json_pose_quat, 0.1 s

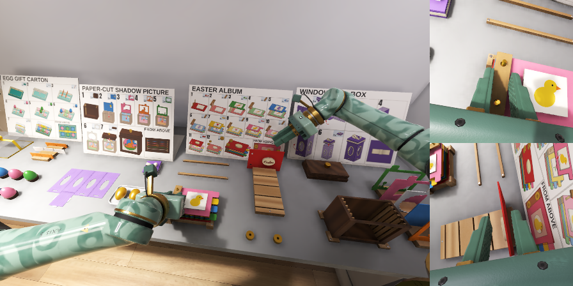R 525 -418 141, 24 67 -70, 86 -48 -16, 27. L 488 -26 71, 62 -36 -70, -50 -87 1, 21. Base. Head -22 39. Camera 177 -33 508, 72 -29 -63, -38 -93 0
{"right": {"position": [0.525, -0.418, 0.141], "rotation": [0.259, -0.810, -0.439, -0.291], "gripper": 0.027}, "left": {"position": [0.488, -0.026, 0.071], "rotation": [0.102, 0.891, -0.236, 0.374], "gripper": 0.021}, "base": [0.000, 0.000, 0.000], "head": [-0.388, 0.680]}

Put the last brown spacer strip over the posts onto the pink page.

{"right": {"position": [0.525, -0.419, 0.141]}, "left": {"position": [0.488, -0.027, 0.065], "gripper": 0.000}, "head": [-0.387, 0.680]}
